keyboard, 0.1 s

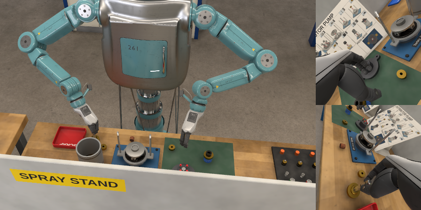R -281 1118 945, 0 100 0, 63 0 -77, 0, tips 15 38 124, 16 59 125, 7 44 67. L 129 1086 877, 0 100 0, 36 0 93, 52, tips 15 -13 125, 24 -80 126, 6 -80 125. Base. Camera 1190, 0 71 70, 100 -1 0

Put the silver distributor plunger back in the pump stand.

R> middle 0 0 -1 L> d21 f1 s8
